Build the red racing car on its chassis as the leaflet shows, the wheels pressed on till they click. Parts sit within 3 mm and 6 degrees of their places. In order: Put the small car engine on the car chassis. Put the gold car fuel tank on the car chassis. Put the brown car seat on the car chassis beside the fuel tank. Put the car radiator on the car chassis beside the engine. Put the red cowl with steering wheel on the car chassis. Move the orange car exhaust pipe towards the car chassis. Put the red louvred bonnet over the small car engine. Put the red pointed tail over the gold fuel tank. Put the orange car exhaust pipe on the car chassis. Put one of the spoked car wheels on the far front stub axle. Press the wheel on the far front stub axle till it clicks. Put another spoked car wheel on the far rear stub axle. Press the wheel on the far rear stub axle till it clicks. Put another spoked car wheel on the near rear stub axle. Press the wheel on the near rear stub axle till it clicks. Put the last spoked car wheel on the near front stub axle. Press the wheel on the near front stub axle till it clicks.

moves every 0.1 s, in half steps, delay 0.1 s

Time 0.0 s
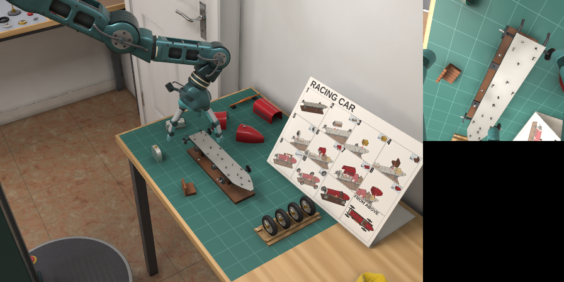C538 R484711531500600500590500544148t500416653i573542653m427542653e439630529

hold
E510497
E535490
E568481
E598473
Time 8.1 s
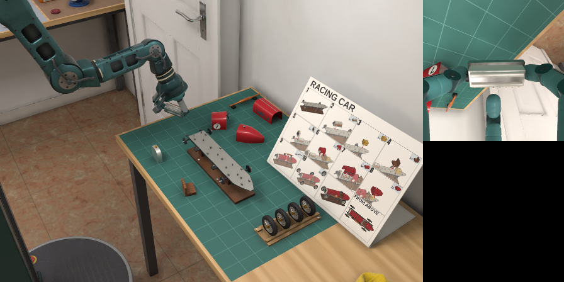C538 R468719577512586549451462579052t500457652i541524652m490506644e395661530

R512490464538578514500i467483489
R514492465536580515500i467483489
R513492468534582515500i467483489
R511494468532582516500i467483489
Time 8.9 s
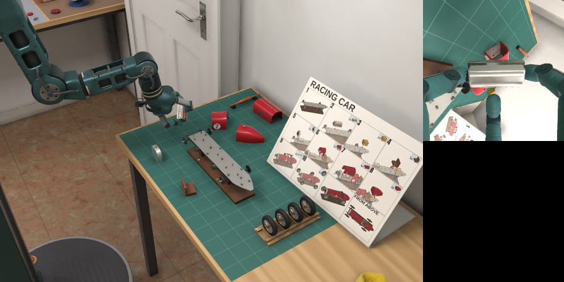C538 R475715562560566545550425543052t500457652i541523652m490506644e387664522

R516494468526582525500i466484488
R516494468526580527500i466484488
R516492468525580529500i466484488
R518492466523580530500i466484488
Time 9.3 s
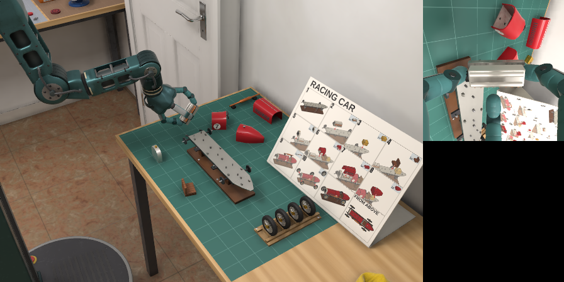C538 R478714555567572519574434490052t500457652i541523652m490506644e389663522

R518496466523580533500i466484488
R519500465525580535500i466484488
R519504465525578537500i466484488
R521506464525578540500i466484488
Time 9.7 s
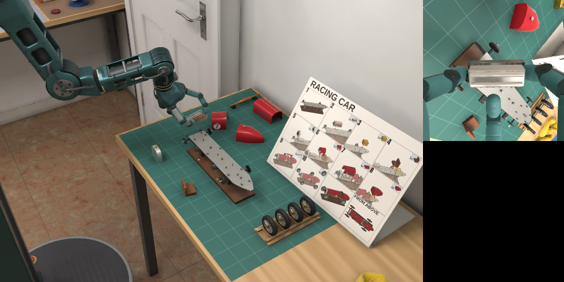C538 R481714547552585496565457437052t500457652i541523652m490506644e399661523

R521506464523576542500i466484488
R521508464523572542500i466484488
R518512466522562540500i466484488
R515514472519552534500i466484488
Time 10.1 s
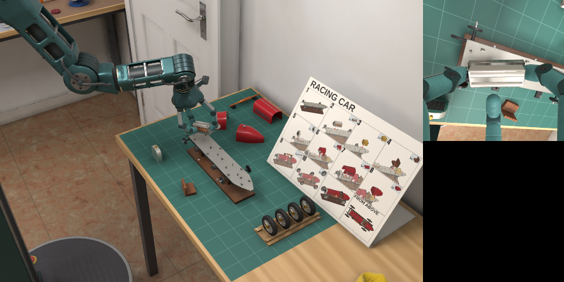C538 R485717539519598491528486405052t500457652i541523652m490506644e413654521

R509514480511534523500i466485488
R504512490505518511500i466485488
R500506497i466485488
R500500500501502499500i466485488
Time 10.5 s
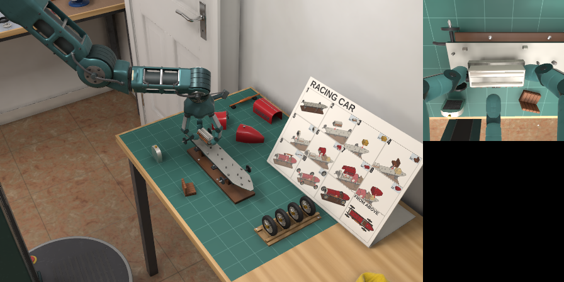C538 R487720535499600498503498400052t500457652i541524652m490506644e423648517

Ri466485488
Ri466485488
Ri465485488
R501500504497500500500i465485488
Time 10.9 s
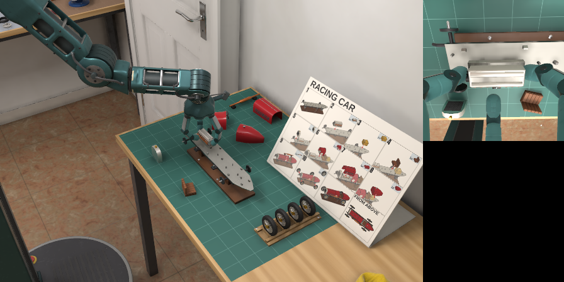C538 R487721535499600499502499400052t500457652i541524652m490506644e423648517

R501502507i465485488
R503504506i465485488
R501506501i465485488
R500506500i465485488
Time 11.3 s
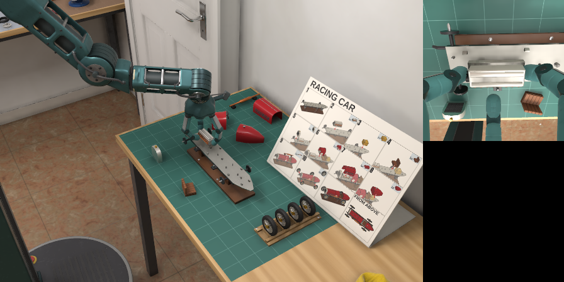C538 R487721536499600497502498400052t500457652i541523652m490506644e424647518

R499508499i465485488
R499510499i465486488
R500508500i465486488
R500508500i465486488
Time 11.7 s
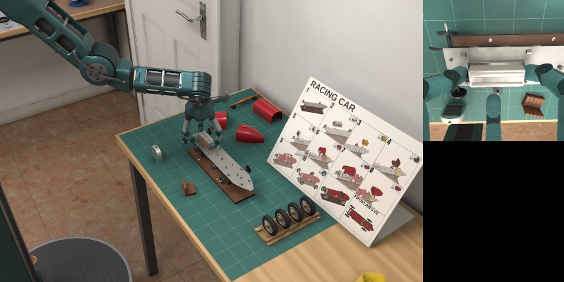C538 R487724536499600498502498400052t500457652i541524652m490506644e425647518

Ri465486488
Ri465486488
Ri465486488
Ri465486488
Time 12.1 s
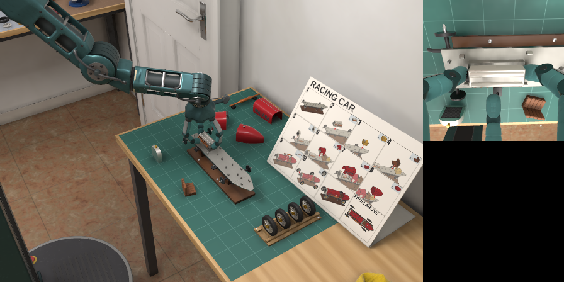C538 R487725536499600498502498400052t500457652i541524652m490506644e425646518

R499502501t500517496i475489494
R499500501t500505499i492497499
Rt500499500i501500500m499500500
Rt500499500i501501500m499501500
Rt500498500i501501500m498501500
Rt500498500i501501500m497502501
Rt500494500i504503500m490506503
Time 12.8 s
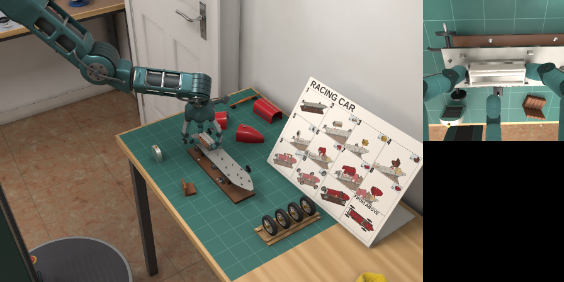C538 R487725536499600498502498400056t500454652i544525653m488507644e425646518

Rt500488500i510506500m477513506
R500498500t500491500i509505500m471517507
Rt500496500i504502500m476514505
Rt500502500i499499500m485509502
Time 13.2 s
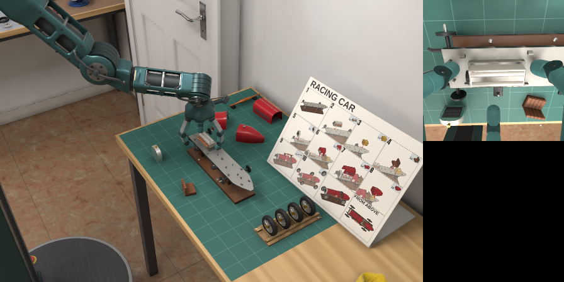C538 R487724536499600498502498400087t500444652i552530653m465520651e425646518

R500496500i496498500
R500482500i496497500m496502500
R501464499501502499500i496498500
R500436500507506493500
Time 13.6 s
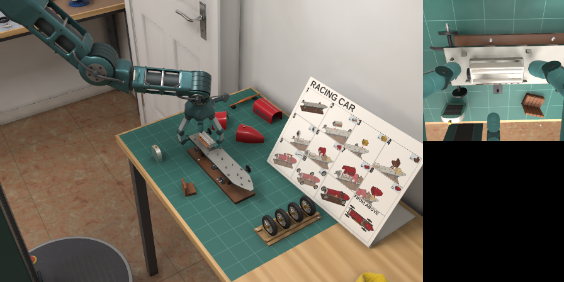C538 R487722536499600498502498400091t500446653i549528653m455526652e424647518

R499410499513510488500
R496388498522516479500
R496378498526522472500
R493378498528524471500
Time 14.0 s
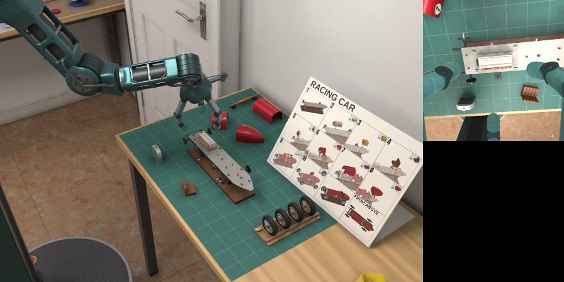C538 R487702536512599509493510401090t500447653i547527653m454526652e416653516

R496388498527522474500
R497414500523516478500
R500442500516512485500
R501472499
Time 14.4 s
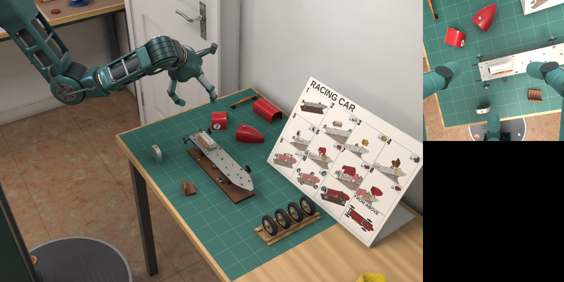C538 R487680536531592523483529406090t500447653i547527653m454526652e406658513

R501492501
hold
hold
hold
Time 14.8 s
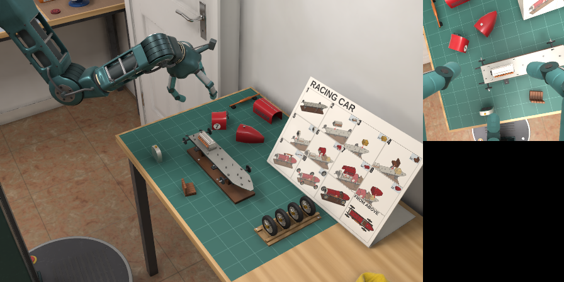C538 R487678536533591524481531407090t500447653i547527653m454526652e405658512

B500500495
B500500488
B500500479
R500500497 B500500471
B500500462
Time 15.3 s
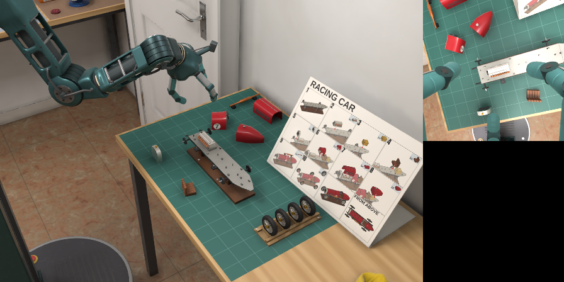C538 R488678532534591523479531407090t500447653i547527653m454526652e405658511

R500498497 B500500455
B500500448
B500500442
R501500498 B500500436
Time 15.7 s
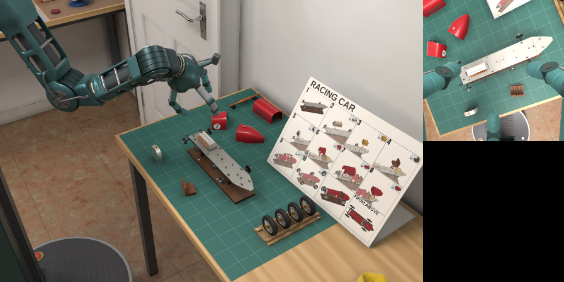C538 R490678514536591518467531411090t500447653i547527653m454526652e405658504

B500500431
B500500427
R498500499 B500500423
B500500419
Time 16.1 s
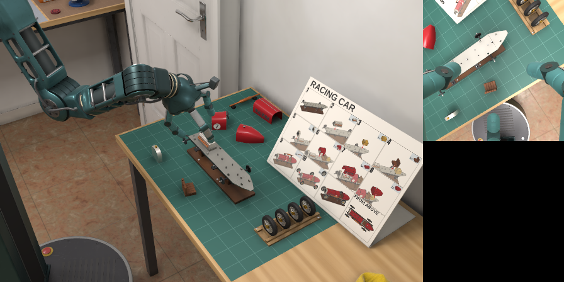C538 R489678486539591511450531419090t500447653i547527653m454526652e404658493

B500500416
R500500500501502498500 B500500416
B500500415
R500500500500500500500 B500500415
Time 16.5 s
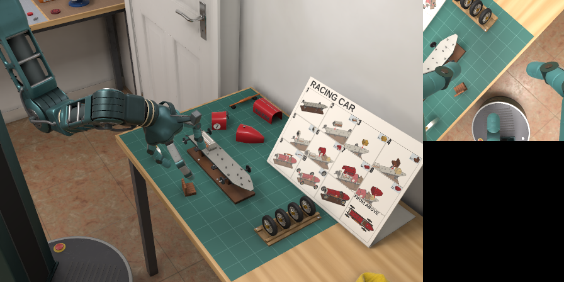C538 R479678454541591501432532434090t500447653i547527653m454526652e398658482

B500500416
B500500417
B500500421
B500500425
